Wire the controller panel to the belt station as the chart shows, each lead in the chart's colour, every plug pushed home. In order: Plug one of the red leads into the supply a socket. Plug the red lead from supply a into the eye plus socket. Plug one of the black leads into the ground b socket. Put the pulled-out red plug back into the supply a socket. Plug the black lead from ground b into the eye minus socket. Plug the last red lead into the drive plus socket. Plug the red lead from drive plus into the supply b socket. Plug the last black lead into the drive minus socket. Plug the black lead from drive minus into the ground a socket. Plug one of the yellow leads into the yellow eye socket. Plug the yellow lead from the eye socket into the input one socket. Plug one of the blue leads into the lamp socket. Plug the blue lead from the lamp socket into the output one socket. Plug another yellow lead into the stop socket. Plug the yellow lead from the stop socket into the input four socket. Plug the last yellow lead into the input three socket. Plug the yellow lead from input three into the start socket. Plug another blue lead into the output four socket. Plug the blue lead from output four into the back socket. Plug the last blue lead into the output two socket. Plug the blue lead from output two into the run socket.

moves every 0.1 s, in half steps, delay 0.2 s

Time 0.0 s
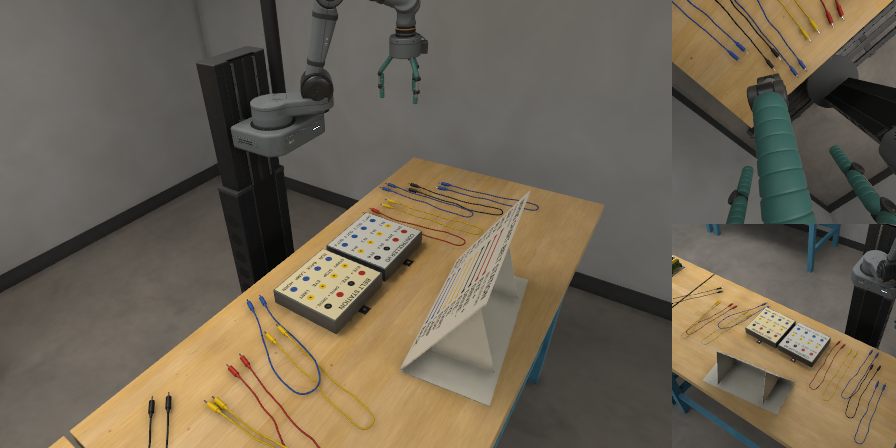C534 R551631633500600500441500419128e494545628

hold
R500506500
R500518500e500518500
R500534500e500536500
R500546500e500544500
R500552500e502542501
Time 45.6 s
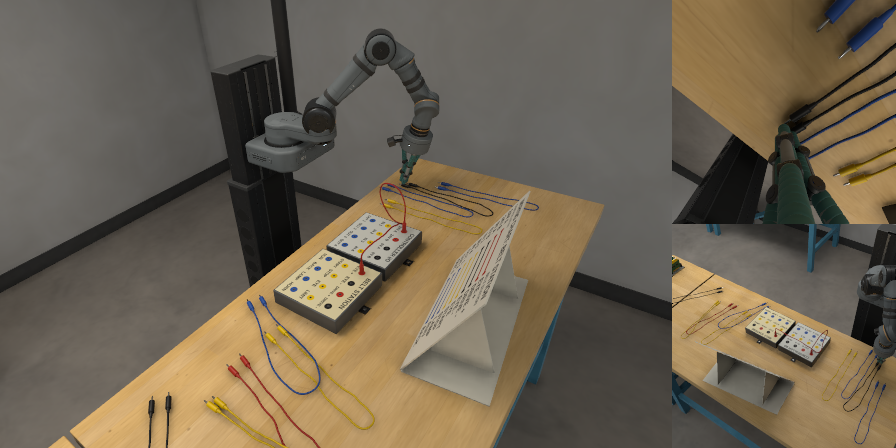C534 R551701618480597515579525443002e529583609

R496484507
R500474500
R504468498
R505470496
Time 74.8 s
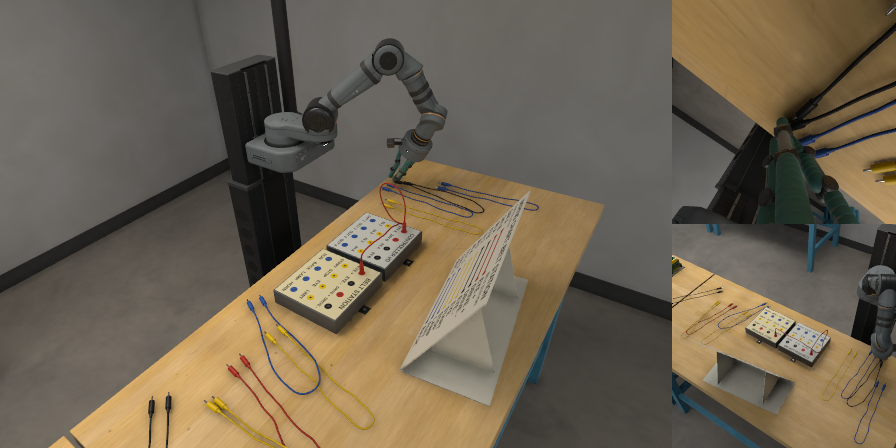C534 R544702622464588532566548442021e536590604

R516484487498500496500
R527476477494500494500
R534474470493500493500
R539474466490500489500
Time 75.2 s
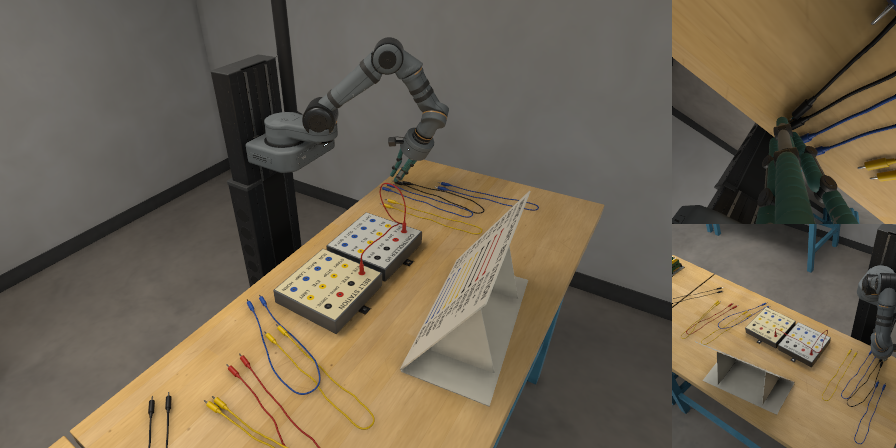C534 R546699620465589531567546442023e535589603

R537480469490500489500
R528486475491500492500
R520490484494500494500
hold
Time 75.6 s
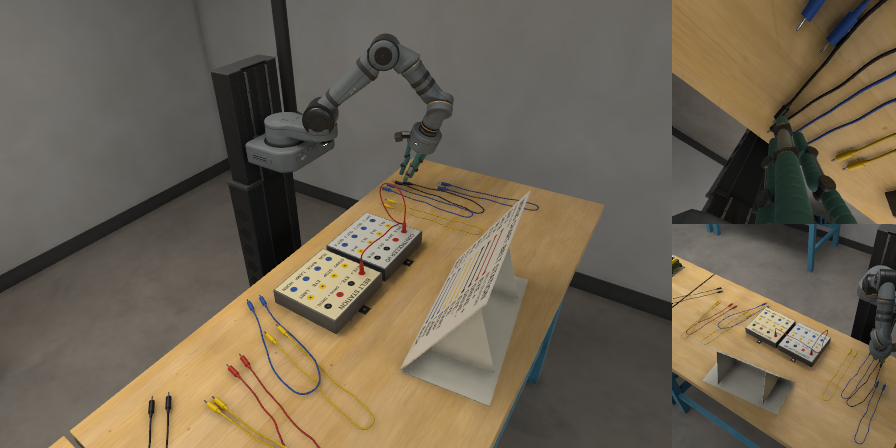C534 R554694614472593525570537439024e532586603

hold
hold
R507508507504490505500
R516516513508478510500
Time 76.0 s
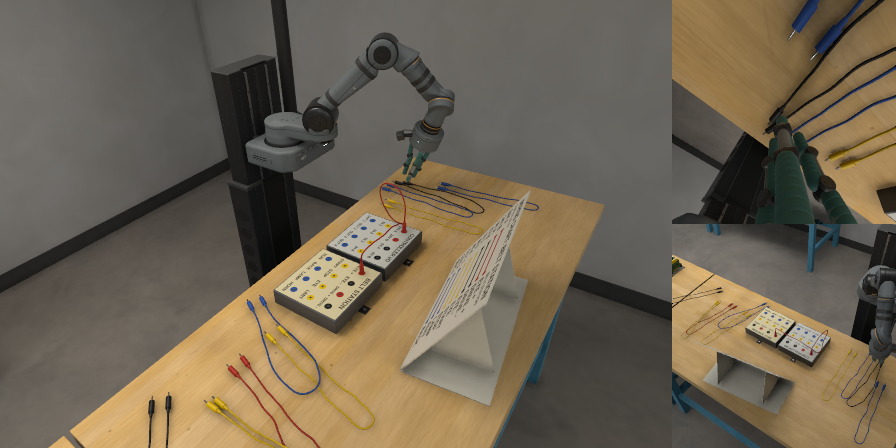C534 R555693612474594523571535438024e531585603

R521522516508474513500
R521524519508472513500
R516524513506478509500
R509526508503486507500
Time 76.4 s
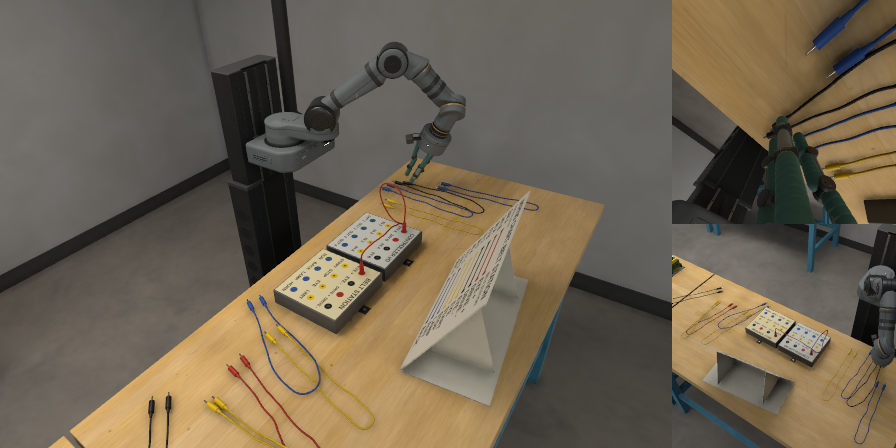C534 R559697615463590523576544452024e539592604

R502522504
R499518502
R492510502
R484502502
